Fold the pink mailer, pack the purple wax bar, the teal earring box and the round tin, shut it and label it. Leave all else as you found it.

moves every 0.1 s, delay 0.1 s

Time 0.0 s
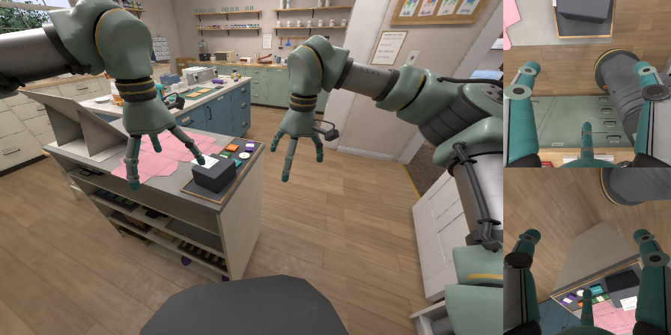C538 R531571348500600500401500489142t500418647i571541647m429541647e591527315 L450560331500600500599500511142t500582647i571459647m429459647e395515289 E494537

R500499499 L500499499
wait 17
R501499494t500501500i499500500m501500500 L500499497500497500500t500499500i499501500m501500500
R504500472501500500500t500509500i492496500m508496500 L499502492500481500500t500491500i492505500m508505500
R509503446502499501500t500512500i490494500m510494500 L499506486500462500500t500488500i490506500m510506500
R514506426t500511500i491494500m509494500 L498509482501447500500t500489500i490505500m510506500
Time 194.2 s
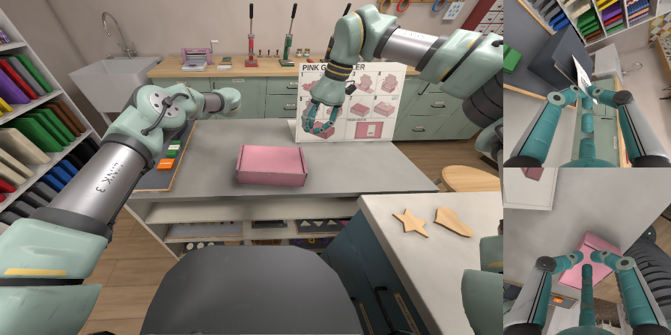C546 R549573365485599501493500400014t500485647i513507647m487507646e598524307 L434581411418536544463407505000t500509646i505498646m494497646e454540322 E500545

L500494498
hold
L499498498500500500500
hold
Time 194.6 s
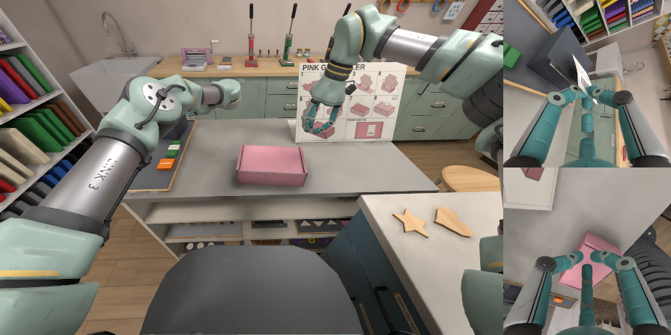C546 R549573365485599501493500400014t500485647i513507647m487507646e598524307 L435577411419538545460409505000t500509646i505498646m494497646e454537322 E500545

hold
hold
L509495490499506499500
L519492482498511498500
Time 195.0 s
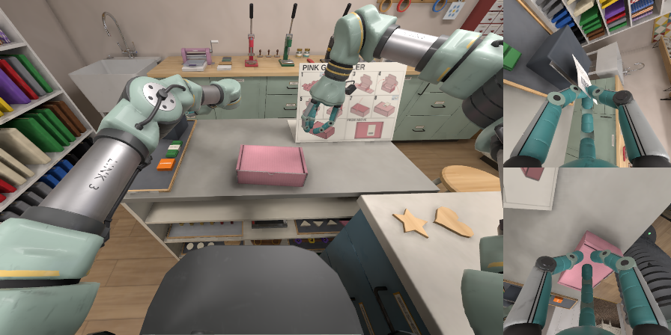C546 R549573365485599501493500400014t500485647i513507647m487507646e598524307 L436577411419538545460409506000t500509646i505498646m494497646e454537322 E500545

L527488475497516498500
L533487470497518497500
L542486464496523496500
L551485458495527495500
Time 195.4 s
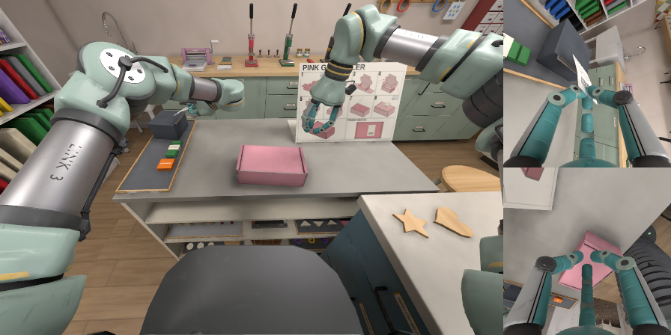C546 R549573365485599501493500400014t500485647i513507647m487507646e598524307 L445574404429541557459410515000t500509646i505498646m494497646e447525319 E500545

L557485453494531495500
L560486451494532495500
L561489450494533495500
L562492450494533495500
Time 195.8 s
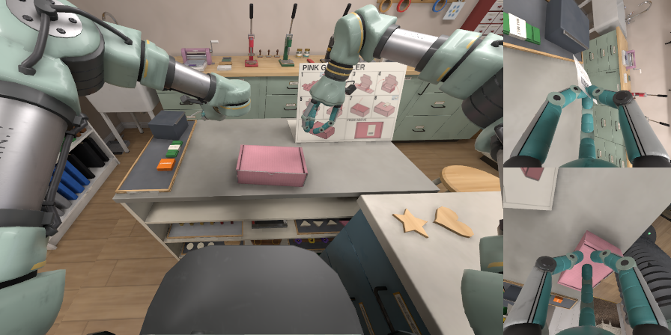C546 R549573365485599501493500400014t500485647i513507647m487507646e598524307 L464570390454548574463413534000t500509646i505498646m494497646e438511313 E500545

L564495449494534495500
L568497447493534495500
L572498444493534495500
L575500442493534495500
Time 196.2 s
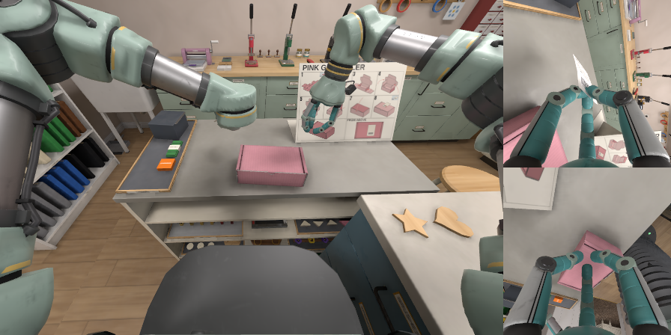C546 R549573365485599501493500400014t500485647i513507647m487507646e598524307 L486569374486556582475418551000t500509646i505498646m494497646e433506309 E500545

L573501444494534495500e504505504
L567503449494534495500e502510506
L555503458494534495500e491516508
L543505468494532495500e484522510
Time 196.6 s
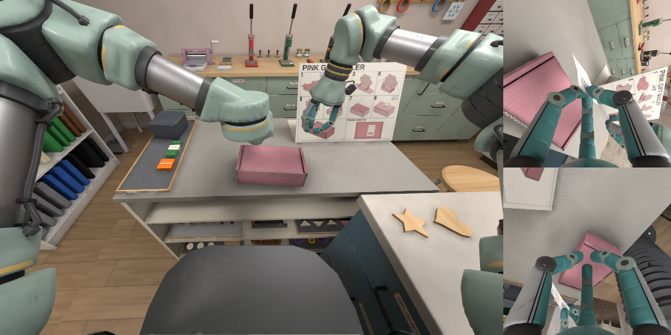C546 R549573365485599501493500400014t500485647i513507647m487507646e598524307 L510570357519561577493423563000t500509646i505498646m494497646e434506310 E500545

R496499498500501498500 L528509480496523496500
R494499498499501496500 L518515489
R490501496498500494500 L511522493
R487501496498500494500 L507525494499502499500
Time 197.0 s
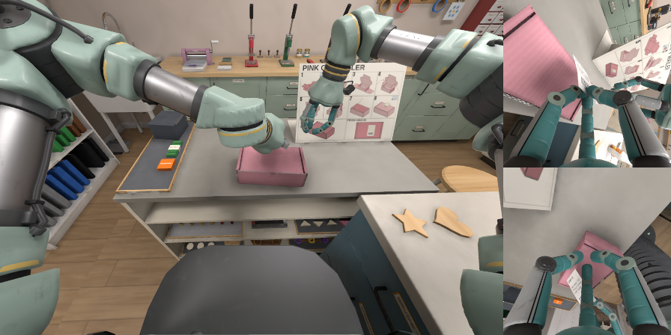C546 R548573365488599500492499400014t500485647i513507647m487507646e597523308 L520574350539563567506425566000t500509646i505498646m494497646e431512312 E500545

R483502495498500494500 L503525490498500500500
R480503494498500494500 L500524487498500500500
R479504493498500493500 L499521487497500500500e504513506
R480503494498500494500 L498519489e503511505
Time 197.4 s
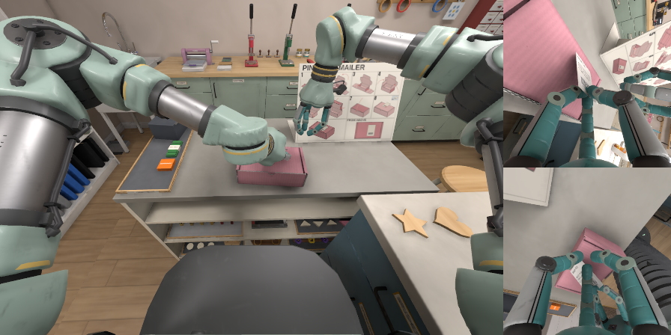C546 R543575364495600498492497400014t500485647i513507647m487507646e591522310 L522582347540564566506427568000t500509646i505498646m494497646e433518315 E500545

R485502495499500496500 L499515492498500500500
L499512493
hold
hold
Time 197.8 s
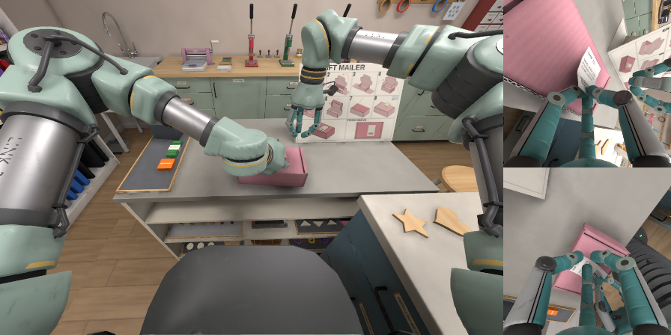C546 R539575363499600496492496400014t500485647i513507647m487507646e587521312 L522588344540565564506428569000t500509646i505498646m494497646e435520317 E500545

hold
hold
L499499499
hold
L500499500
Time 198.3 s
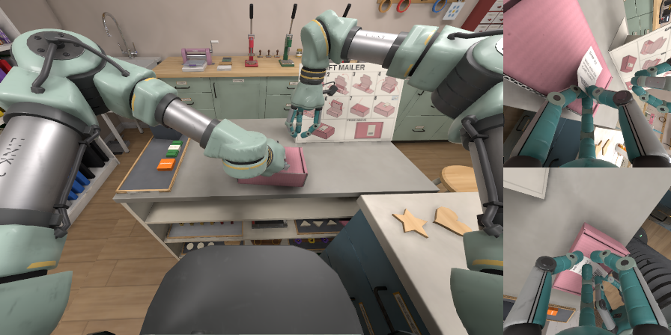C546 R539576363499600496492496400014t500485647i513507647m487507646e586521312 L521588344540566564506428569000t500509646i505498646m494497646e435521317 E500545

L500499501
hold
hold
hold
